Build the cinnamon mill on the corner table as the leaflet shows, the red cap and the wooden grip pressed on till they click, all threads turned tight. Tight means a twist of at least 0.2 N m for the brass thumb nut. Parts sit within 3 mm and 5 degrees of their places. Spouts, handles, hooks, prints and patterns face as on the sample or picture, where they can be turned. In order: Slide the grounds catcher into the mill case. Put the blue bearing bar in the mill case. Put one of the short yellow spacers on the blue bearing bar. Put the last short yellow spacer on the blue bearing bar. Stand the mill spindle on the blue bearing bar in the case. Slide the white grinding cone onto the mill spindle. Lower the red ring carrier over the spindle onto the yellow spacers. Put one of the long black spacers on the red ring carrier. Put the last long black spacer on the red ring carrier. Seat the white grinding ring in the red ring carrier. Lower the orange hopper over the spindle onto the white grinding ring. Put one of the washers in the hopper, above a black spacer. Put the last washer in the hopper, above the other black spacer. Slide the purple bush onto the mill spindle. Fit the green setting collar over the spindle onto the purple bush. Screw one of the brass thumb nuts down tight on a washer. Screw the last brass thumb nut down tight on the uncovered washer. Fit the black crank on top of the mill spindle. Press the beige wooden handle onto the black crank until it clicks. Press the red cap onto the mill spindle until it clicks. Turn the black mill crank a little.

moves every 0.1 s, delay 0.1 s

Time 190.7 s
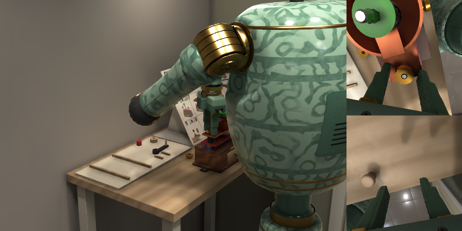C519 R595649704500600500566500575046e650607659 L529642627500600500538500408040e478606579

hold
L500494499
L500485499500499500500
L497477497500494500500
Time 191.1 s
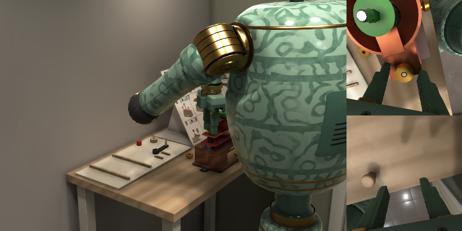C519 R595649704500600500566500575046e650607659 L529640627500600500538500407040e478606580

L493472494500488500500
L490468491500485500500e480470504
L489464490500484499500e480467503
L489463490500482499500e479463502
